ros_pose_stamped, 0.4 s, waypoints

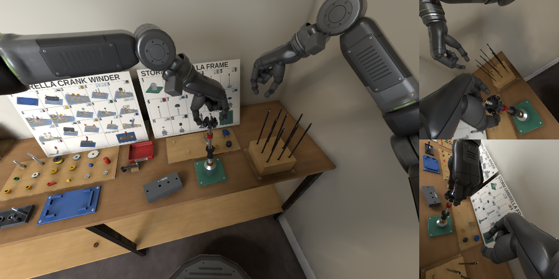R 549 -143 317, 0 0 -100, 50 86 0, 7, tips 15 31 125, 15 63 126, 6 43 74, -10 40 66, -22 39 60. L 470 5 279, 2 -1 -100, -29 96 -2, 32, tips 15 -15 125, 14 -79 126, 6 -44 72, -10 -40 62, -21 -39 57. Base. Head 1 44. Camera 112 1 593, 67 1 -74, 2 -100 0
right_pose: {position: {x: 0.5491, y: -0.1432, z: 0.3169}, orientation: {x: 0.261, y: 0.965, z: 0.001, w: 0.001}}
right_gripper: {position: 0.0067}
right_thumb: {thumb_x: 0.0152, thumb_y: 0.0311, thumb_z: 0.1246}
right_index: {index_x: 0.0154, index_y: 0.0625, index_z: 0.1260}
right_middle: {middle_x: 0.0063, middle_y: 0.0431, middle_z: 0.0744}
right_ring: {ring_x: -0.0097, ring_y: 0.0403, ring_z: 0.0658}
right_little: {little_x: -0.0216, little_y: 0.0390, little_z: 0.0596}
left_pose: {position: {x: 0.4698, y: 0.0055, z: 0.2789}, orientation: {x: -0.147, y: 0.989, z: -0.008, w: 0.011}}
left_gripper: {position: 0.0315}
left_thumb: {thumb_x: 0.0150, thumb_y: -0.0147, thumb_z: 0.1245}
left_index: {index_x: 0.0145, index_y: -0.0785, index_z: 0.1255}
left_middle: {middle_x: 0.0061, middle_y: -0.0439, middle_z: 0.0724}
left_ring: {ring_x: -0.0097, ring_y: -0.0405, ring_z: 0.0624}
left_little: {little_x: -0.0214, little_y: -0.0395, little_z: 0.0573}
base: {forward: 0.0000, left: 0.0000, turn_left: 0.000}
head: {pan: 0.019, tilt: 0.766}

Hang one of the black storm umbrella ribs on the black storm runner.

right_pose: {position: {x: 0.5492, y: -0.1452, z: 0.3169}, orientation: {x: 0.269, y: 0.963, z: 0.000, w: -0.004}}
right_thumb: {thumb_x: 0.0151, thumb_y: 0.0312, thumb_z: 0.1246}
right_index: {index_x: 0.0153, index_y: 0.0624, index_z: 0.1259}
right_middle: {middle_x: 0.0063, middle_y: 0.0431, middle_z: 0.0746}
right_ring: {ring_x: -0.0098, ring_y: 0.0403, ring_z: 0.0654}
right_little: {little_x: -0.0214, little_y: 0.0390, little_z: 0.0597}
left_pose: {position: {x: 0.4698, y: 0.0055, z: 0.2809}, orientation: {x: -0.147, y: 0.989, z: -0.008, w: 0.011}}
left_thumb: {thumb_x: 0.0151, thumb_y: -0.0146, thumb_z: 0.1245}
left_index: {index_x: 0.0146, index_y: -0.0779, index_z: 0.1255}
left_middle: {middle_x: 0.0061, middle_y: -0.0440, middle_z: 0.0744}
left_ring: {ring_x: -0.0097, ring_y: -0.0406, ring_z: 0.0658}
left_little: {little_x: -0.0214, little_y: -0.0395, little_z: 0.0593}
base: {forward: 0.0001, left: 0.0001, turn_left: 0.000}
head: {pan: 0.017, tilt: 0.765}
